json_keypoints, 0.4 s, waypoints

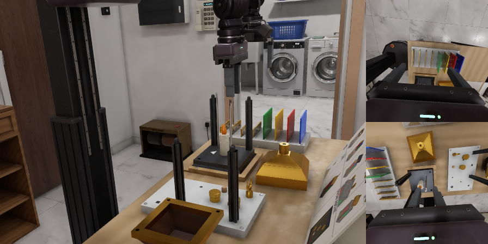R 475 -21 201, 1 0 -100, -1 -100 0, 31. L 433 278 227, 0 0 -100, 100 0 0, 110. Base. Camera 758 -798 376, -47 83 -29, 88 47 -6
{"right": {"points": [473.8, -21.1, 320.5, 475.2, 4.7, 200.6, 474.9, -46.0, 200.5]}, "left": {"points": [433.1, 278.0, 346.8, 497.9, 277.6, 226.7, 367.9, 277.8, 226.9]}, "base": [0.0, 0.0, 0.000]}

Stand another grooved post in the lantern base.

{"right": {"points": [460.1, -121.7, 310.3, 461.1, -96.1, 190.3, 460.8, -146.8, 190.2]}, "left": {"points": [432.9, 278.7, 346.7, 497.7, 278.4, 226.6, 367.7, 278.5, 226.8]}}
